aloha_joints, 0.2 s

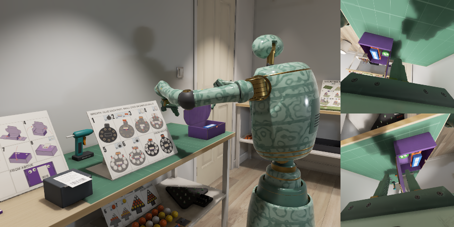R joints 87 48 -74 89 139 -79 -33, 556 -148 957, 0 71 -71, -100 1 1, 43. L joints 88 46 -72 80 140 -92 -33, 580 195 957, 0 -62 -78, 100 -1 0, 0. Torso joints 257. Base. Camera -368 1438 1249, 62 -77 -18, -78 -62 -1
[1.538, 0.810, -1.251, 1.393, 2.447, -1.607, -0.582, 0.00, 1.517, 0.836, -1.296, 1.552, 2.428, -1.386, -0.584, 0.39, 0.257, 0.000, 0.000, 0.000]

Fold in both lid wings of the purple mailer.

[1.493, 0.792, -1.215, 1.383, 2.463, -1.547, -0.622, 0.00, 1.480, 0.784, -1.274, 1.555, 2.406, -1.314, -0.591, 0.39, 0.257, 0.000, 0.000, 0.000]
